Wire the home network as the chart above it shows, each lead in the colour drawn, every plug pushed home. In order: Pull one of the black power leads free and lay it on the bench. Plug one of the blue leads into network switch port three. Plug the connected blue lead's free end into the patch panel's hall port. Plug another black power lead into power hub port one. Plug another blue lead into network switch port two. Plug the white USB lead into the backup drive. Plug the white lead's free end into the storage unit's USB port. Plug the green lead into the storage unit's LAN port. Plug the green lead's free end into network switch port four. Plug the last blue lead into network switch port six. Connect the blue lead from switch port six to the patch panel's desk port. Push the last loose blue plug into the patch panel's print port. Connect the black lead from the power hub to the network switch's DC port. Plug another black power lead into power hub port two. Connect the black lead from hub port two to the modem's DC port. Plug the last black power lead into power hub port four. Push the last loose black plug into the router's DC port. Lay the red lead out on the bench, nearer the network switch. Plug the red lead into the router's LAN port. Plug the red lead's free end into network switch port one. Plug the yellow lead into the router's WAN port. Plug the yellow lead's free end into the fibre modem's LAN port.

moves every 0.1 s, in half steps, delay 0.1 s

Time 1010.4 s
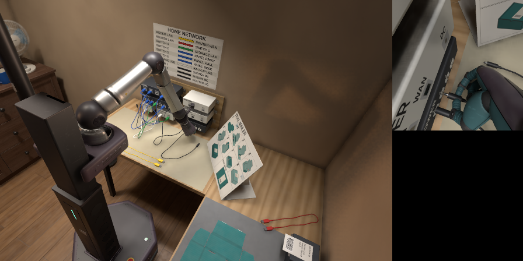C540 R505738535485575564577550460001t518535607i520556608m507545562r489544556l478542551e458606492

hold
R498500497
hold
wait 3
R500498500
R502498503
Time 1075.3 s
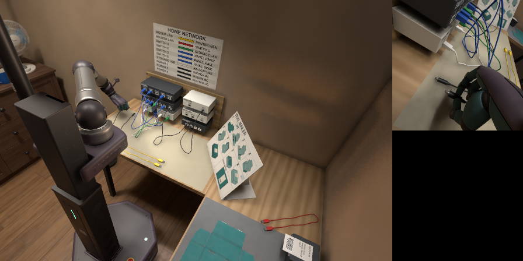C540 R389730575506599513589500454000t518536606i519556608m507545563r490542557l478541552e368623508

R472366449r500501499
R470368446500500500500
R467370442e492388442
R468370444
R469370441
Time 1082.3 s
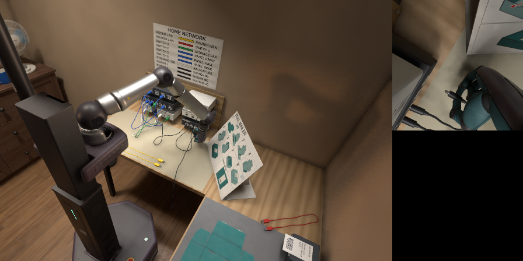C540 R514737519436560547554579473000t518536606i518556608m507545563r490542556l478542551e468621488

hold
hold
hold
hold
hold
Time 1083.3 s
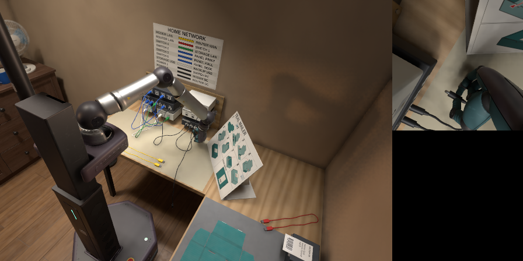C540 R514737519436560547554579473000t518536606i518556608m507545563r490542556l478542551e468621488

hold
hold
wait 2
R503498508506502498500
R507498517509504496500
R512498524513504494500
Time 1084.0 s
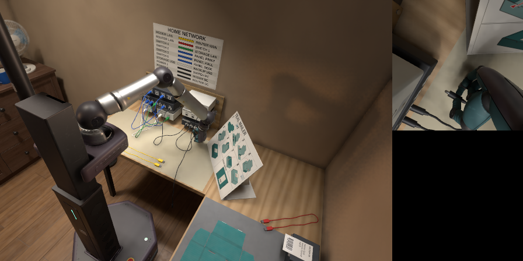C540 R515737520437560549555580474000t518536606i518556608m507545563r490542556l478542551e469621487

R513496525514504493500
R508498519
hold
hold
R500498500
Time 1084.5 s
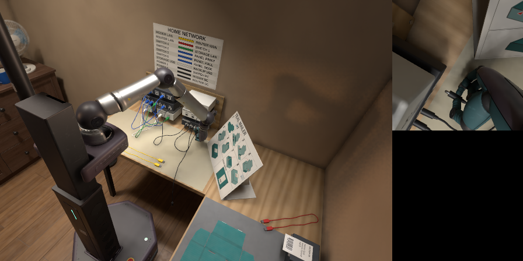C540 R517736524439558554557579478000t518536606i518556608m507545563r490542556l478542551e470621486

hold
hold
hold
hold
hold
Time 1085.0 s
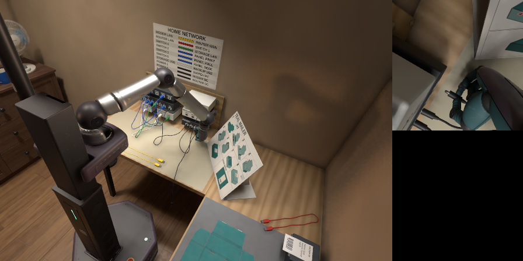C540 R517736524439558554557579478000t518536606i518556608m507545563r490542556l478542551e470621486

hold
hold
hold
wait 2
R503498508
R507498517
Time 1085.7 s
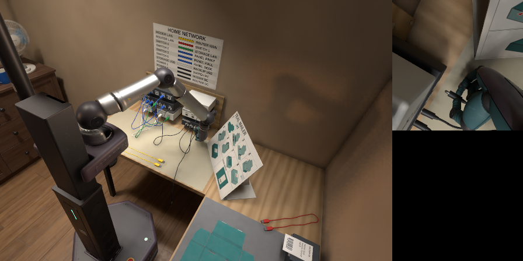C540 R517736524439558554557579478000t518536606i518556608m507545563r490542556l478542551e470621486

R510498522
R509498520
R506498515
R504498512
R504498509
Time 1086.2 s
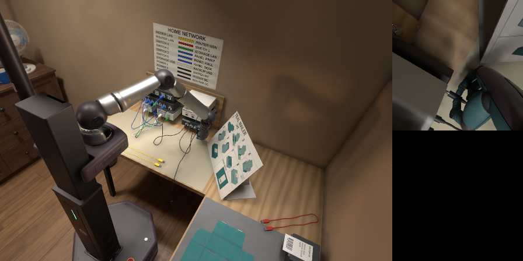C540 R519736528439558554557579478000t518536606i518556608m507545563r490542556l478542551e470624487

R504498509
hold
hold
hold
hold
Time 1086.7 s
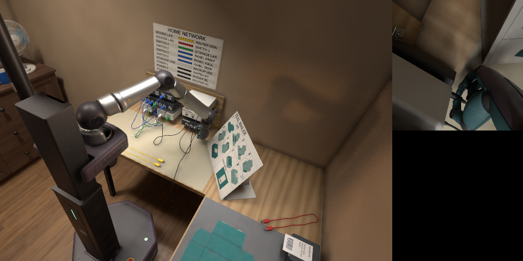C540 R519736529439558554557579478000t518536606i518556608m507545563r490542556l478542551e470625487

hold
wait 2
R501496504498502501500t502519487i504480486
R501496509496504501500t502520487
R504496512494506502500i505480486
R504496517494506502500
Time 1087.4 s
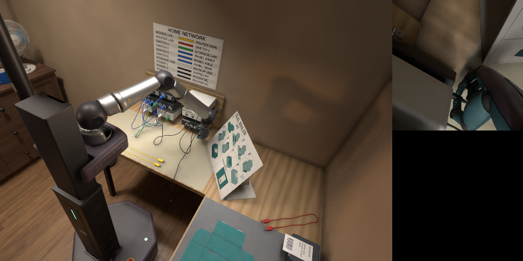C540 R520736530440559554556579475000t517536606i519556609m507545563r490542556l478542551e469626488

R504496517493508505500
R505496518493506505500t504520487
R506496520495506503500i505479485
R506496520
R504496517
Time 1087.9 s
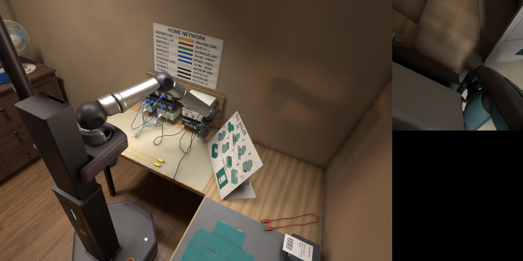C540 R521736531441560554552579469000t515536606i518556609m507545563r490542556l478542551e469628489

hold
hold
hold
R502498506t505515491i504484489
R499500498t501505497i501494497
Rt500499500i500501500
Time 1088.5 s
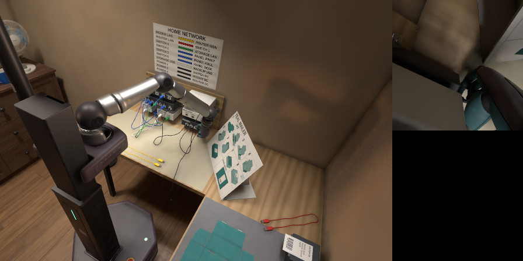C540 R521736531441560554552579469000t514536606i518556609m507545563r490542556l478542551e469628489

Rt500497500i500503500
R497498499t500495501i499506500
Rt502491502i499510499m500499505r500500503l501498502
Rt503492501i499507499m500498507r500499504l500499503
R498496494t503499499i500503499m500499507r500500505l500498506
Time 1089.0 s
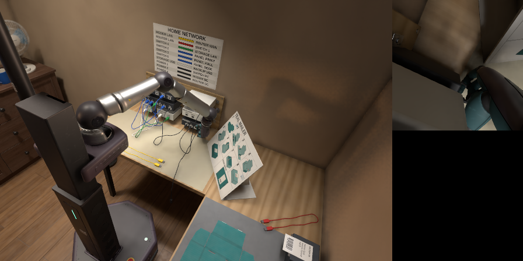C540 R521737532441560554552579469013t515527607i517566608m507543567r490542559l478540553e469628489

R497490475m500500506r500499504l500500504
R496484449i500499500r500500503l500500502e498472494
R488478416m500501503r500500502l500500502
R478474391r500500502
R476460381
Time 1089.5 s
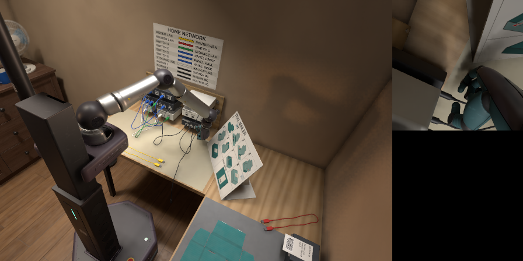C540 R519734521441560554553579469011t517529606i517565608m507544574r490542564l478540558e469621487

R480446380498498501500r500500502l501500501
R490436395498486501500r500499501
R498432409498472501500r500499501
R500438422500460500500r500499501l500499501
R496444427500454500500
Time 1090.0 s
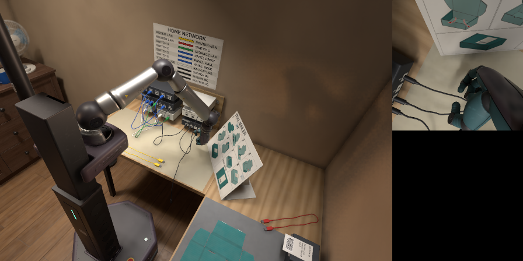C540 R517722500435560547556579475011t517529606i517565608m507544574r490540566l479539559e470607479

R489452428500452500500
R483456429500450500500
R477462428500450500500
R474466428500450500500e497474485
R470468426500458500500
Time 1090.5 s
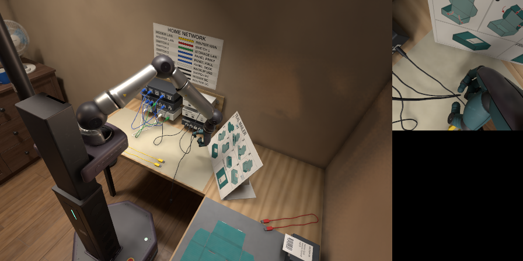C540 R513713483423560520561579498011t517529606i517565608m507544574r490540566l478539560e470601473

R470470428500466500500
R476478448500480500500
R487488470
hold
hold
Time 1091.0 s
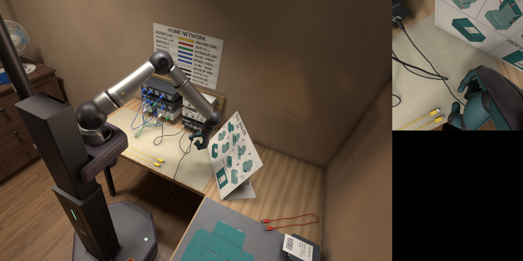C540 R510710474421560511561579505011t517529606i517565608m507544574r490540566l478539560e469596471

hold
R485492489501488497500t500501501
R472488481500476493500t501504499i501496498m500500499r500500499l501500499
R466484475502464489500t500502500i500498500m499500500r499500500l501500500
R467486477503458486500t501505498i501495498m500500499r500500499l500501499
R472486481504454485500t500499501i500501501m500500501r500500501l500501500
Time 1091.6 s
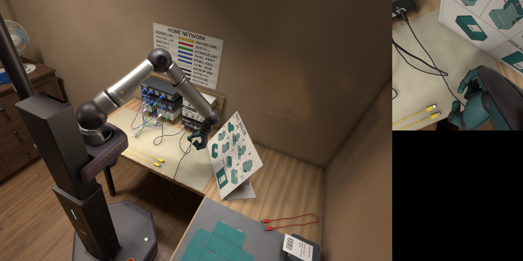C540 R506708471423563501563577513007t518531606i518563607m506544574r490540566l479539559e466592471

R476488483504452485500t500503499i500496499m500500499r500500499l500500499
R477488484505450487500t499498501i499501501m500500501r500500501l500500501
R476490483505450487500
R476490483508450487500t500498501
R476490483508452487500i500501500
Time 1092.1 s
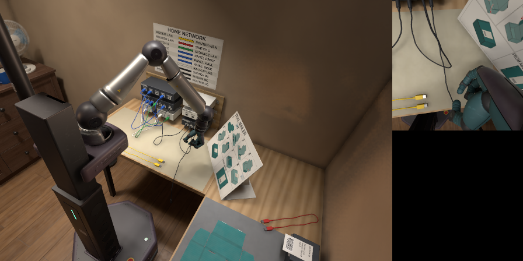C540 R502707467433571478561570537006t517532606i518562608m506544574r490540566l478539560e462584468

R477490484508452487500
R477490484509452489500
R476492483512452489500
R476494483512452489500e487474470
R475496481513452491500
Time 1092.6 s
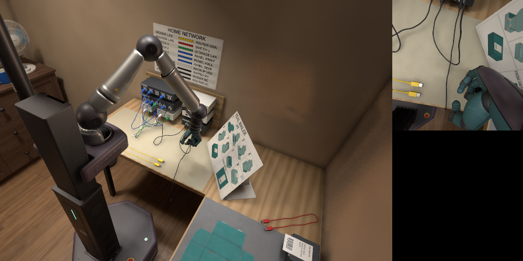C540 R498705463449578463550561561007t518531606i518563608m506544574r490540566l478539560e459578462

R474500484512452492500
R476504483513452494500
R477510484513450494500
R480514485515450494500
R482518488515450494500
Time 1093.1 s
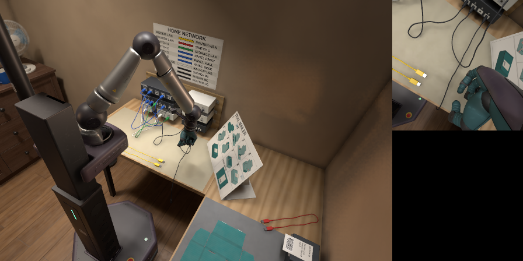C540 R494706460468584456528553580007t518531606i518563608m506544574r490540566l478539560e458575455

R483522490515452497500
R487524492515452497500
R488526494516452499500
R489526495517452500500
R492526496516452501500
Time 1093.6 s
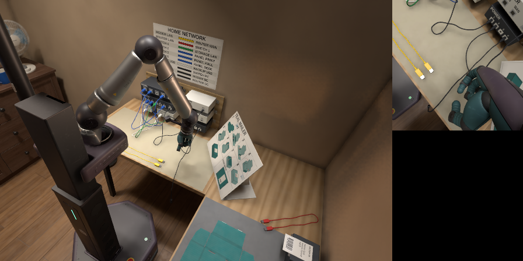C540 R492711458485589457500543590007t518531606i518563608m506544574r490540566l478539560e463576446

R493528497516452501500
R496528498514452503500
R497528499515452504500
R497528499515452504500
R497528499513452505500e530534484
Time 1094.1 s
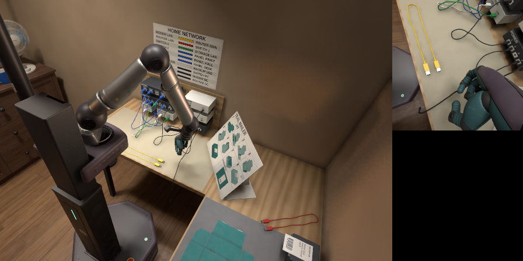C540 R492717458497593464468533589007t518531606i518563608m506544574r490540566l478539560e470582440

R496528501515452507500e529534489
R497528499513452508500
R497528499513450508500
R497528499511450509500
R496528498511452509500
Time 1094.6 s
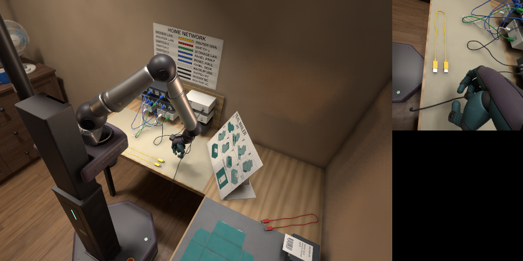C540 R492723459503596473438523575007t518531606i518563608m506544574r490540566l478539560e476589438

R497528499511452512500
R496528498511452512500
R497528499509452513500
R496528498508452512500
R497528499506452513500
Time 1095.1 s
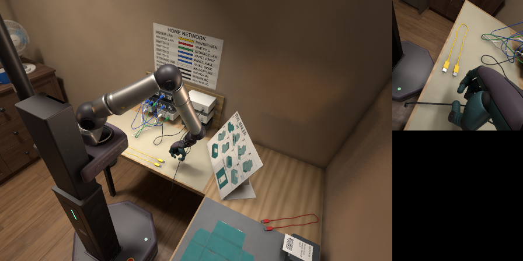C540 R492729459503598482415512551007t518531606i518563608m506544574r490540566l478539560e482598439

R497530499506452513500
R497534499505452514500
R497546499504456512500
R497554499502464510500
R496544498502476506500
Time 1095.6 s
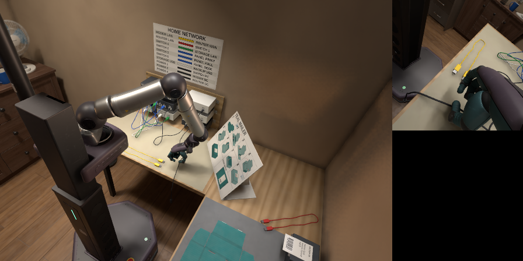C540 R491737459499599486402502521007t518531606i518563608m506544574r490540566l478539560e486609443

hold
hold
R497500499
hold
hold
hold
